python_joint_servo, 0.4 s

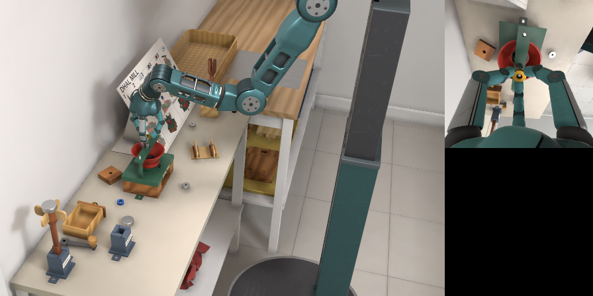R joints -15 20 89 -24 -77 -144, 541 80 186, 0 0 -100, -92 38 0, 19, tips 0 -17 152, 16 9 152, -16 9 152. Torso joints 837. Base. Camera -31 1494 1229, 18 -79 -58, -97 -25 4
arm.servo_j([-0.267, 0.353, 1.556, -0.419, -1.342, -2.507])
arm.gripper.move(0.019)
arm.move_thumb(0.000, -0.017, 0.152)
arm.move_index(0.016, 0.009, 0.152)
arm.move_middle(-0.016, 0.009, 0.152)
torso.move(0.837)
base.move(0.000, 0.000, 0.000)

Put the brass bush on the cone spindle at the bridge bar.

arm.servo_j([-0.267, 0.348, 1.528, -0.423, -1.312, -2.493])
arm.gripper.move(0.005)
arm.move_thumb(0.000, -0.003, 0.145)
arm.move_index(-0.001, -0.001, 0.141)
arm.move_middle(0.003, -0.001, 0.141)
